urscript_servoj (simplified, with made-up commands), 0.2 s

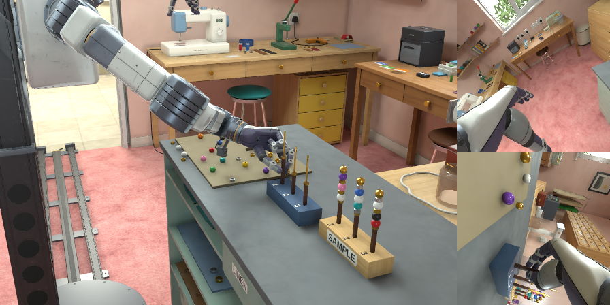R joints 50 53 -89 106 -11 -98 45, 522 -406 82, 7 -90 -42, 100 5 7, 3, tips 15 37 124, 24 55 126, 6 56 125, -10 41 60, -21 40 55. L joints 79 74 -51 117 69 -96 52, 500 375 385, 0 0 -100, -96 -29 0, 96, tips 15 12 123, 21 -106 124, 4 -106 125, -13 -107 122, -28 -104 102. Torso joints 761. Base. Camera -22 -1452 591, 33 87 -37, 93 -36 0
right: servoj([0.8786, 0.9275, -1.5563, 1.8508, -0.1930, -1.7020, 0.7817])
right: rq_move(246)
right: set_thumb([0.015, 0.037, 0.124])
right: set_index([0.024, 0.055, 0.126])
right: set_middle([0.006, 0.056, 0.125])
right: set_ring([-0.010, 0.041, 0.060])
right: set_little([-0.021, 0.040, 0.055])
left: servoj([1.3874, 1.2843, -0.8959, 2.0430, 1.2029, -1.6761, 0.9147])
left: rq_move(0)
left: set_thumb([0.015, 0.012, 0.123])
left: set_index([0.021, -0.106, 0.124])
left: set_middle([0.004, -0.106, 0.125])
left: set_ring([-0.013, -0.107, 0.122])
left: set_little([-0.028, -0.104, 0.102])
set_torso([0.761])
set_base([0.000, 0.000, 0.0000])

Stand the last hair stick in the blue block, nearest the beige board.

right: servoj([0.8696, 0.9203, -1.5586, 1.8356, -0.1996, -1.6951, 0.7909])
right: rq_move(255)
right: set_thumb([0.016, 0.043, 0.122])
right: set_index([0.023, 0.051, 0.124])
right: set_middle([0.006, 0.053, 0.124])
right: set_little([-0.021, 0.040, 0.054])
set_base([0.000, 0.000, -0.0001])
